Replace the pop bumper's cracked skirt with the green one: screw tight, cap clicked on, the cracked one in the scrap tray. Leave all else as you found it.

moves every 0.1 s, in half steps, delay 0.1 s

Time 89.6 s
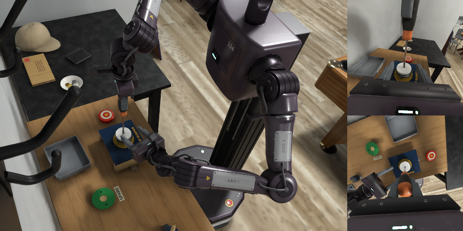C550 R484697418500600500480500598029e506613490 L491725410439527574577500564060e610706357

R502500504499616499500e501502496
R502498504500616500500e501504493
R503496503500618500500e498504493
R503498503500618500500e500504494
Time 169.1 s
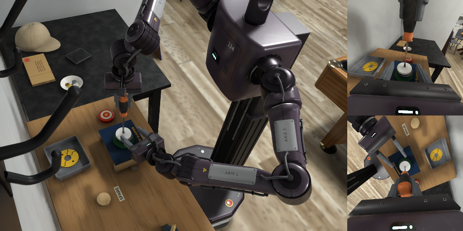C550 R484698418499600501400499498029e510610489 L491725409439527574577500564060e601671339

R502504504497620500500e479524502
R502504504497620500500e489514500
R501504501499620501500e491512497
R501504501500620500500e496510496
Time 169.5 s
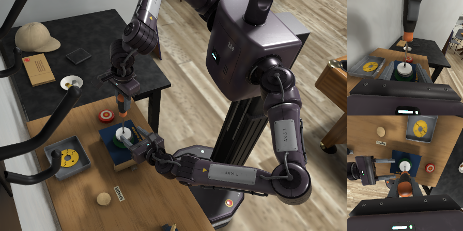C550 R484698418501600501436500577029e506614490 L491725410439527574577500564060e601671339

R500504503500620500500e499504499
R500504503500620500500e497504500
R500504503499620501500e494508500
R502504504499620501500e497506500
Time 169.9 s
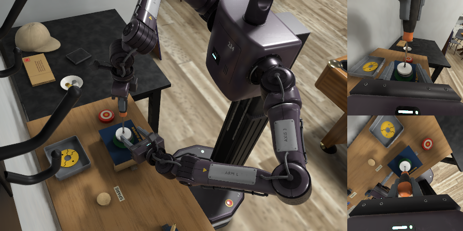C550 R484698418501600500520499598029e505614490 L491724409439527574577500564060e601670339

R500504503500620500500e499504499
R500504503500620500500e496506496
R500504503500618500500e497506497
R502504504500618500500e500502497
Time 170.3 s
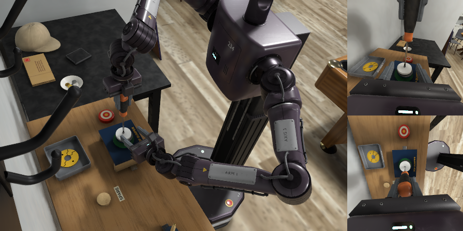C550 R484698418501600499589500545029e505615491 L491724409439527574577500564060e601670339

R502504504500620500500e501502496
R502504504500620500500e501502496
R502504504500620500500e500506494
R502504504500620500500
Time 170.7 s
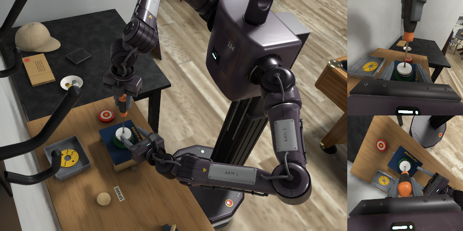C550 R484698418500600499591500459029e505615491 L491725410439527574577500564060e601671339

R502504504499612499500e494512494
R502504504499570499500
hold
R503504503500504500500
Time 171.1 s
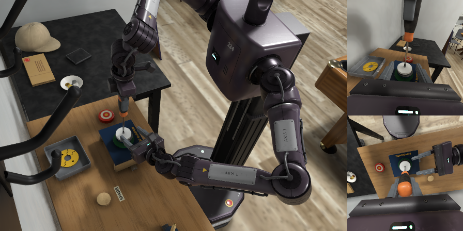C550 R484698418499600499539500408029e504616491 L491725410439527574577500564060e601671339

hold
R500502503
R500496503500492500500
R502488504500478500500
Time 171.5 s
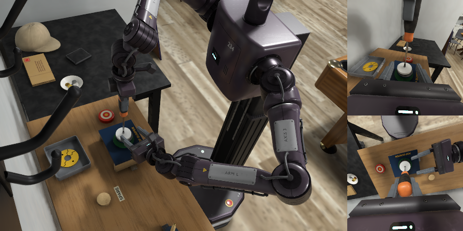C550 R484698418499600500537500407029e504616491 L491725409439527574577500564060e601671339

R503488503500440500500e515480495
R503492503499402501500e521474495
R503496503500386500500e522476494
R503498503500384500500
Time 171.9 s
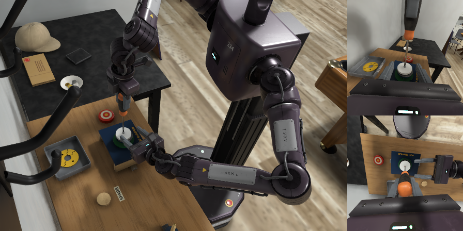C550 R484697418499600499573500432029e507612491 L491725409439527574577500564060e601670339

R502498504500384500500
R502500504500384500500e528478491
R502498504499384501500
R503496503499382501500
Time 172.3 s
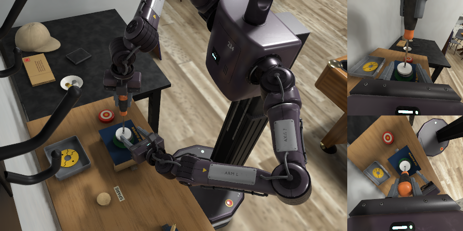C550 R484697418501600499599500513029e512607490 L491725409439527574577500564060e601670339

R503498503500382500500
R502498504501384501500
R502498504499384501500e508496491
R502498504499382501500e496506496
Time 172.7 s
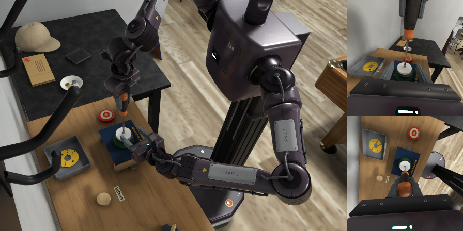C550 R484697418501600500552500585029e518602488 L491725409439527574577500564060e601671339

R499500504500384500500e496508493
R502500504500384500500e498506490
R503498503500382500500e498506493
R503498503500382500500e496508493
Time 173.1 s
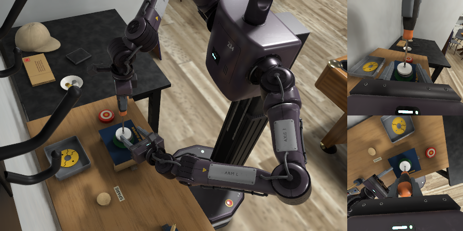C550 R484697418501600500467500594029e518603488 L491725409439527574577500564060e601670339

R502498504500384500500e496506493
R500498503499384501500e500504494
R500498503499382501500e500504494
R502498504500382500500e501504493
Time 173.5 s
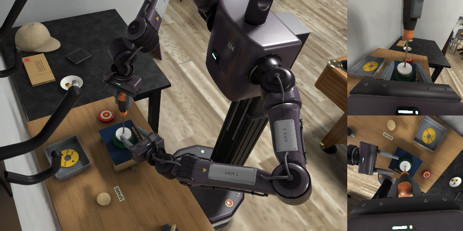C550 R484697418500600501406500534029e518603488 L491725409439527574577500564060e601671339

R502498504500382500500e498504493
R502498504500382500500e500504494
R502498504500384500500e501502493
R503498503500384500500e500502494
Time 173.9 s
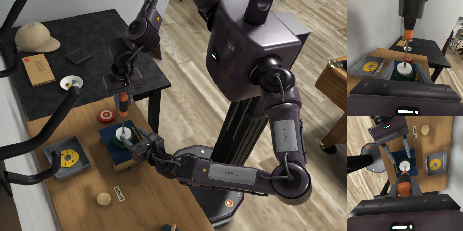C550 R484697418499600501414500449029e518603488 L491725409439527574577500564060e601671339

R503498503500382500500e504500493
R502498504500382500500
R500498503499382501500
R501498501499392501500
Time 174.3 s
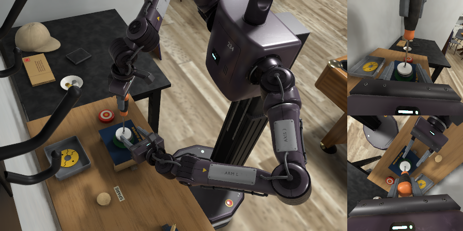C550 R484697418499600500486500401029e520601488 L491725409439527574577500564060e601671339

R503506503501434501500
R502514504500484500500
R500510503500546500500
R500504503500594500500
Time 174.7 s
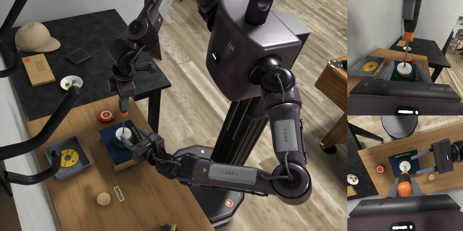C550 R484698418499600500535500406029e523600486 L491725409439527574577500564060e601671339

R502504504499616499500
R502504504497622500500
R502504504499622499500
R502504504499622499500
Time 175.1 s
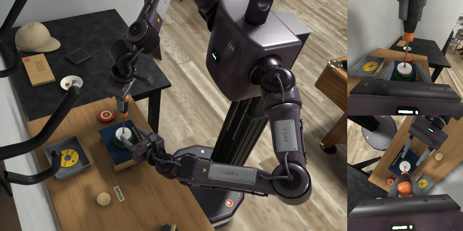C550 R484698418499600501459500409029e518603488 L491725409439527574577500564060e601671339

R502504504499622499500
R502504504499620499500
R502504504499620499500
R503504503499622499500
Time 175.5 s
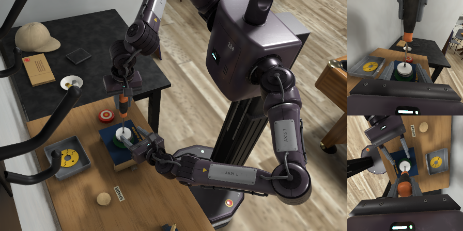C550 R484698418500600501403500475029e511609489 L491725409439527574577500564060e601671339

R503504503499622499500e475530501
R503504503497622500500
R503504503497620500500e484518502
R502504504499620499500e494506500
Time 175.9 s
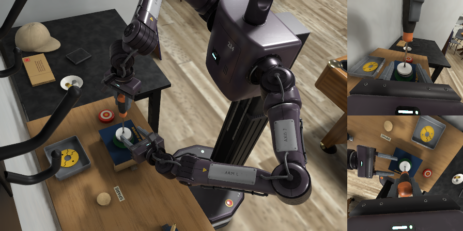C550 R484698418500600501420499560029e506614489 L491725410439527574577500564060e601671339

R501504501499622499500e496506499
R503504503499622499500e492510500
R503504503500620500500e494510500
R503504503497620500500e496506502
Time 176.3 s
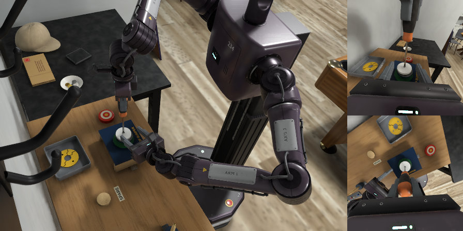C550 R484699418501600500497500600029e505615490 L491725410439527574577500564060e601670339

R500504503497622500500e494508500
R500504503499620499500e494508497
R500504503499622499500e497504497
R501504501500622500500e499502499
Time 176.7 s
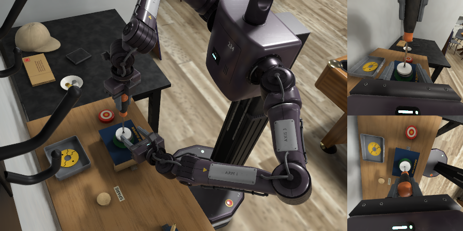C550 R484699418501600499576500565029e505615491 L491725410439527574577500564060e601671339

R501504501499620501500e497506497
R502504504499620501500e497506497
R500504503497622500500e500502497
R500504503499622499500e498506496
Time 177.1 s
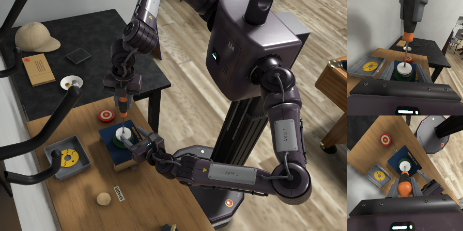C550 R484699418499600499598500481029e505615491 L491725409439527574577500564060e601671339

R500504503500620500500e496510496
R502504504500612500500
R502504504500572500500
hold
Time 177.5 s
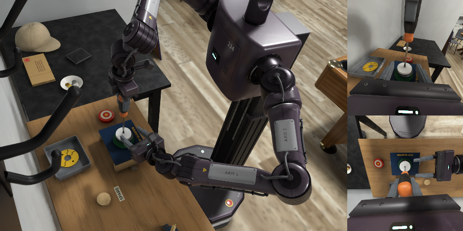C550 R484699418499600500548500412029e504616490 L491724409439527574577500564060e601670339

hold
R502504504499502501500
hold
hold
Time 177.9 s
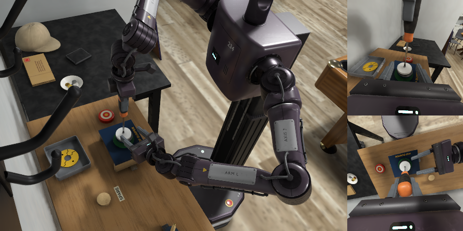C550 R484699418499600500538500408029e503617491 L491725410439527574577500564060e601670339

R500496503500494500500
R502488504500478500500e511488497
R502488504500442500500e517480497
R504492504500404500500e518476495
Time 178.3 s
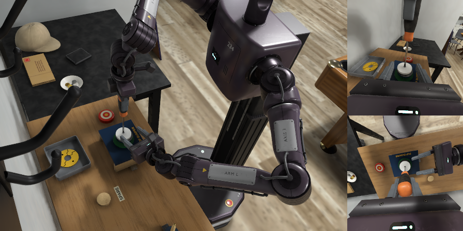C550 R484698418499600500545500411029e504616491 L491725409439527574577500564060e601671339

R504496504500386500500e520476494
R502498504500384500500
R500498503500384500500
R500498503499384501500e528476491
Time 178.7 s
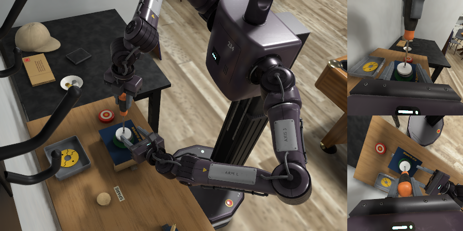C550 R484697418500600499595500470029e508610491 L491725409439527574577500564060e601670339

R503498503499382501500
R504498504500382500500
R502498504500384500500
R502498504500384500500
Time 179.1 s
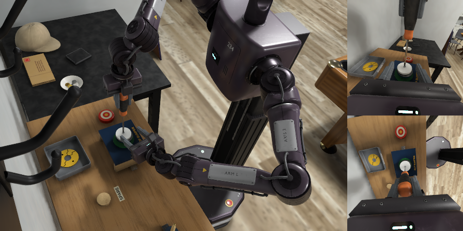C550 R484697418501600499584500555029e514605490 L491725409439527574577500564060e601671339

R500498503499384501500e517492488
R502498504499384501500e504500493
R502500504500384500500e496506493
R502498504500382500500e497506492
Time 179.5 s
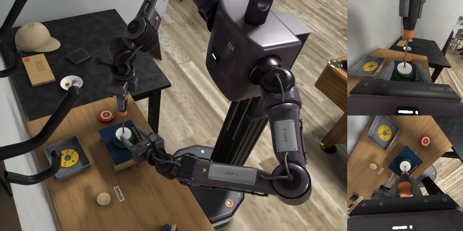C550 R484697418501600500511500599029e518603489 L491725409439527574577500564060e601671339

R503498503500382500500e500506492
R503498503499384501500e498506493
R502498504499384501500e500504494
R502498504500382500500e498504493
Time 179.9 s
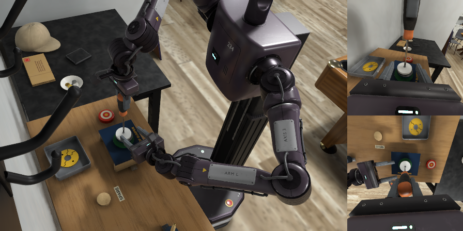C550 R484697418501600501430500571029e517603488 L491725409439527574577500564060e601671339

R502498504500382500500e500504492
R500500503500382500500e498504493
R500498503500382500500e500504494
R503498503500384500500e498504496
